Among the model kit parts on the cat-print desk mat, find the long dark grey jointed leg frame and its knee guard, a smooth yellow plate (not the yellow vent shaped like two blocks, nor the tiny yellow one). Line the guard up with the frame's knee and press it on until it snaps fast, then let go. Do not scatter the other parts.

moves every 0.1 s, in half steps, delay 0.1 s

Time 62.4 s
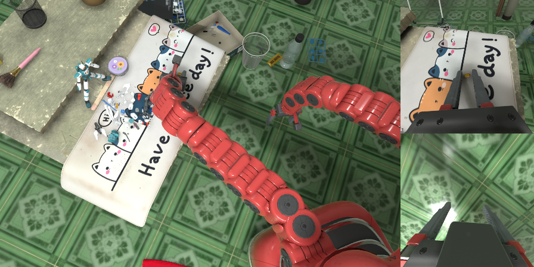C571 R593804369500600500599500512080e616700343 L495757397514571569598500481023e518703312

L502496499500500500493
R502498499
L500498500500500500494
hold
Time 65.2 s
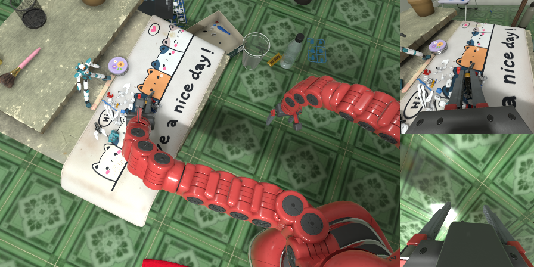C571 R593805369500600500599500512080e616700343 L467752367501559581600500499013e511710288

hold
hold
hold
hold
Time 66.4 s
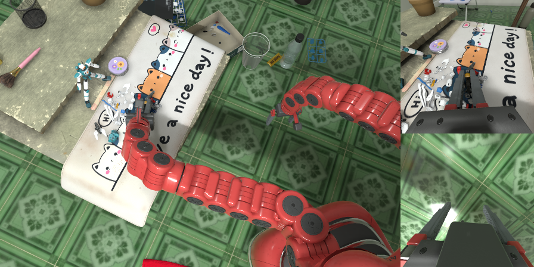C571 R593805369500600500599500512080e616700343 L467752366501559581600500499013e511709288

hold
L502498506496500501500
L502500512492500501500
L501502516490500501500
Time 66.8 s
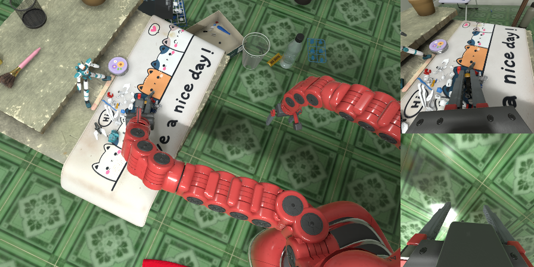C571 R593805369500600500599500512080e616700343 L467752367501560580600500499013e511709288

L502504518487500500500
L500506513
L501508510494500500500
L499508504
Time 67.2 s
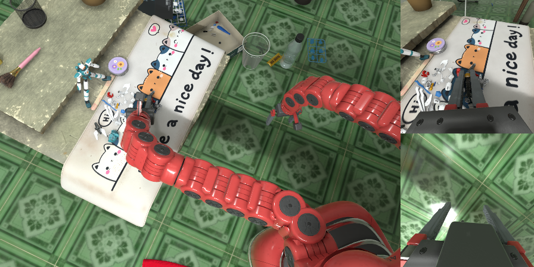C571 R593805369500600500599500512080e616700343 L467753369501564577600500499013e510708292

L501506502
L502504499
L502504499
L502504499
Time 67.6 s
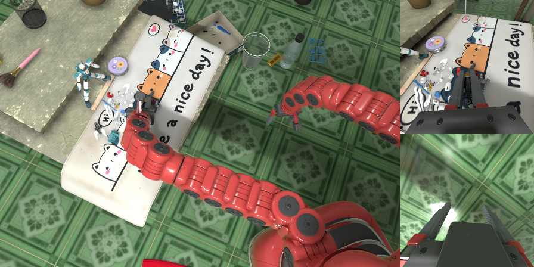C571 R593805369500600500599500512080e616700343 L467755370501565576600500499013e509708292

L502504499
L502504499
L502504499
L502504499504500501500
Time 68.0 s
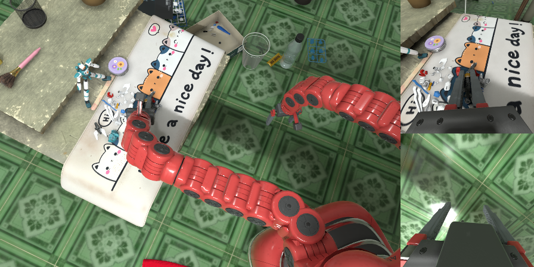C571 R593804369500600500599500512080e616700343 L467756370501565576600500499013e509708292

L502502499511500501500
L502502499515500500500
L499502498517500501500e502534480
L499502498519500500500
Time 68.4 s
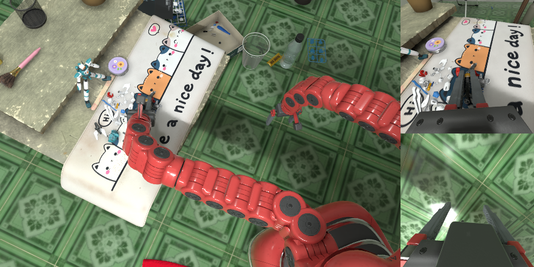C571 R593804369500600500599500512080e616700343 L467756370501560580600500499013e510710291

L499502498517500501500
L499502498513500500500
hold
hold
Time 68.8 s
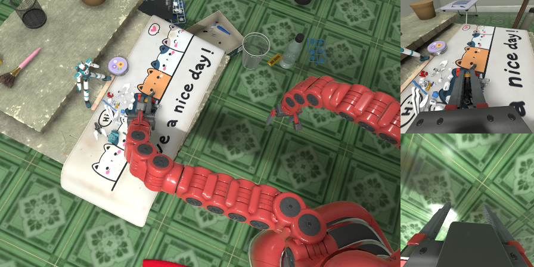C571 R593804369500600500599500512080e616700343 L467755370501553585600500499013e510715288

hold
hold
hold
hold
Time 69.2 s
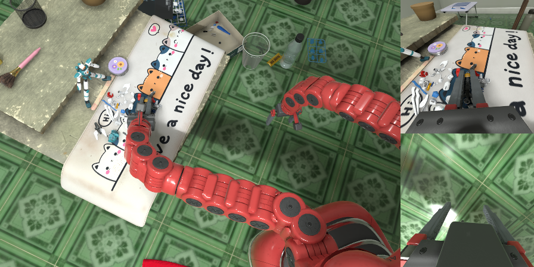C571 R593804369500600500599500512080e616700343 L467755370501552585600500499013e510715288

hold
L500498500
L500494500
L500492500
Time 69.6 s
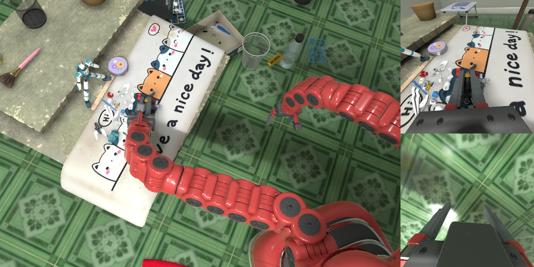C571 R593805369500600500599500512080e616700343 L467755370501552585600500499013e510715288

hold
L499492498
hold
hold
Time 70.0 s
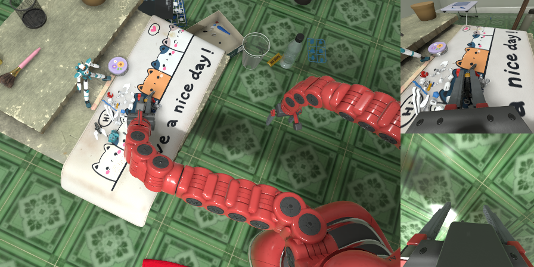C571 R593805369500600500599500512080e616700343 L467755370501553585600500499013e510714288

hold
L502500499
L502502499500500500515
L502502499500500500505
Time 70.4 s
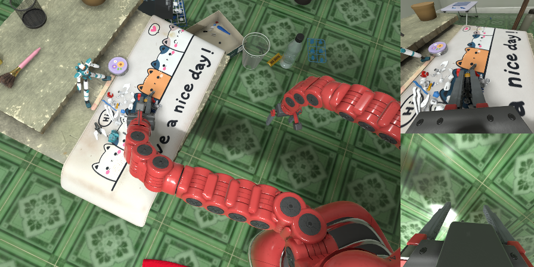C571 R593804369500600500599500512080e616700343 L467755369501553585600500499013e510714288

hold
L500498500
hold
hold
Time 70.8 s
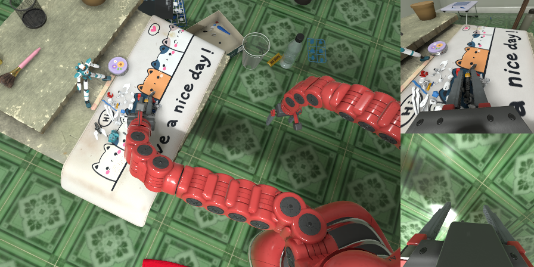C571 R593805369500600500599500512080e616700343 L467755370501553585600500499018e510715288

hold
L500490500
L502484499500500500507
L502470499
L502458499500500500523
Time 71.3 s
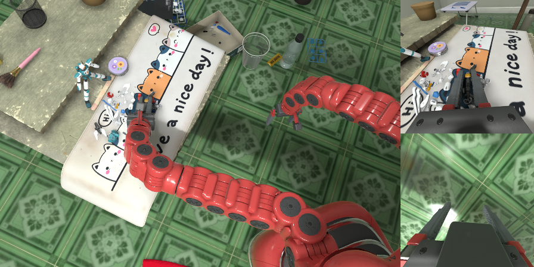C571 R593805369500600500599500512080e616700343 L467755370501553585600500499018e510714288

L502442499
L500430500500500500511e495478497
L500432500e492486494
L499444498e488500489
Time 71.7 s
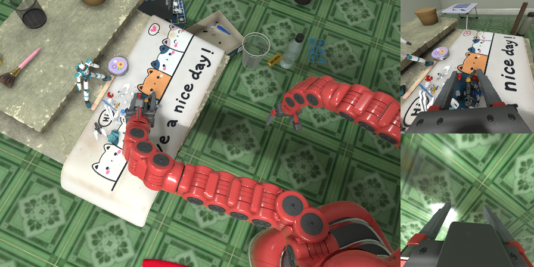C571 R593805369500600500599500512080e616700343 L467747370501553585600500499050e511710288

L502464499
hold
L502490499502502499500
hold
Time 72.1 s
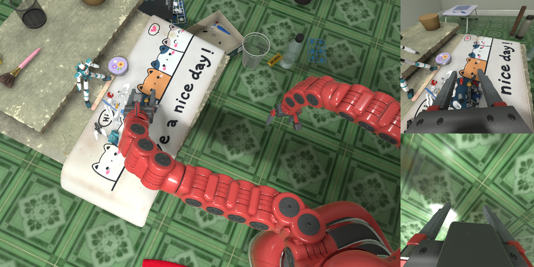C571 R593805369500600500599500512080e616700343 L467740370501553585600500499050e510709287

hold
hold
hold
hold
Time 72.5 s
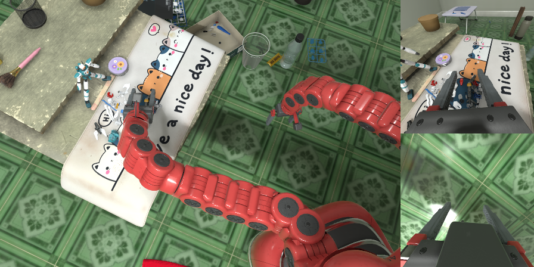C571 R593805369500600500599500512080e616700343 L467740370501552585600500498050e509709287

hold
hold
hold
hold
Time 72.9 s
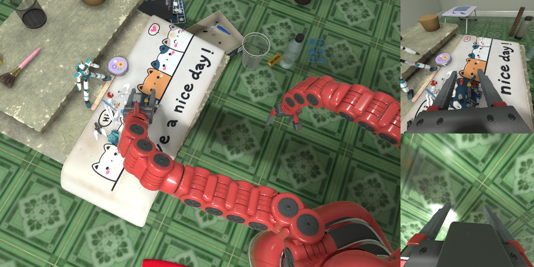C571 R593805369500600500599500512080e616700343 L467740370501552585600500498050e509709287

hold
hold
hold
hold
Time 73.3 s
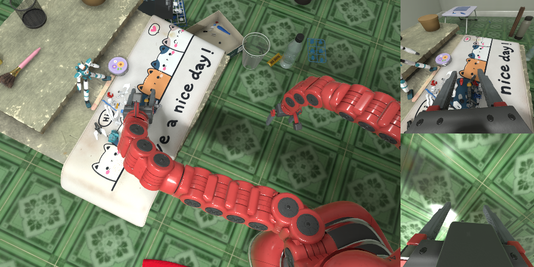C571 R593805369500600500599500512080e616700343 L467740370501552585600500498050e509709287

done
